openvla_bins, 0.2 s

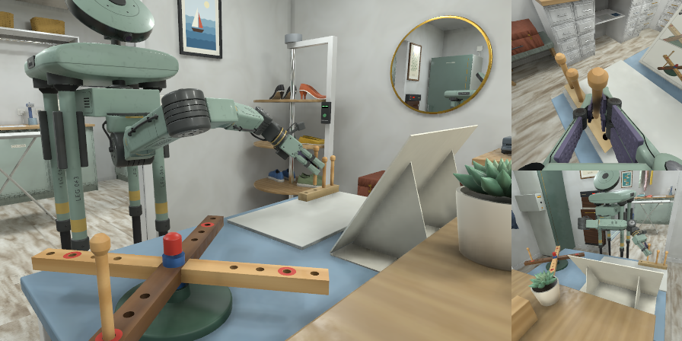R 199 -13 1139, 78 58 23, 15 19 -97, 10. Base. Camera 315, 0 -98 -19

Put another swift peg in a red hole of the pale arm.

119 126 95 128 142 130 1 128 128 128
